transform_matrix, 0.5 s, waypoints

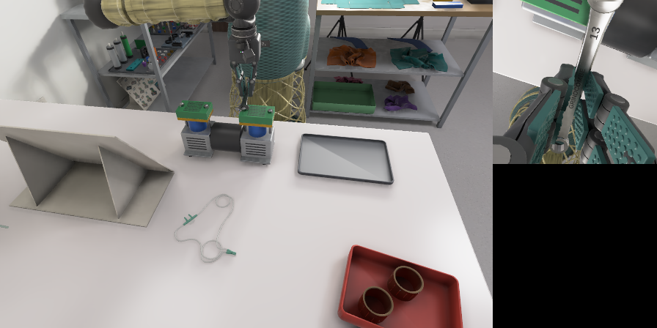R 666 -6 177, 0 0 -100, -1 -100 0, 13. Base. Camera 1403 112 603, -69 -13 -71, -13 99 -5
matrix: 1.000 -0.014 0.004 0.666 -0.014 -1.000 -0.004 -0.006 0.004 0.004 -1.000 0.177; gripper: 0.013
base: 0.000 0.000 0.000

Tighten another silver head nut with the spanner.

matrix: 0.942 -0.334 0.001 0.670 -0.334 -0.942 0.005 0.024 -0.001 -0.005 -1.000 0.177; gripper: 0.000
